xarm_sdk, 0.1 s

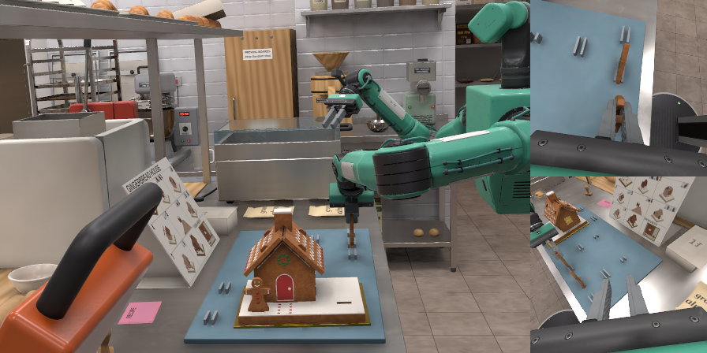R 530 -352 328, 46 67 -58, 82 -57 0, 22. L 474 21 120, 0 -61 -79, -100 0 0, 8. Base. Camera 493 1798 582, 11 -98 -19, -99 -11 -5
right.set_servo_cartesian([529.8, -351.8, 327.7, 179.6, -54.6, 55.8])
right.set_gripper_position(167)
left.set_servo_cartesian([473.6, 20.9, 119.8, -179.9, -37.9, -90.2])
left.set_gripper_position(65)
base.move(0.0, 0.0, 0.0)

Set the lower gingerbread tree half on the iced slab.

right.set_servo_cartesian([529.7, -351.7, 327.8, 179.5, -54.6, 55.8])
right.set_gripper_position(172)
left.set_servo_cartesian([470.2, 27.6, 123.9, -180.0, -37.9, -88.6])
left.set_gripper_position(0)
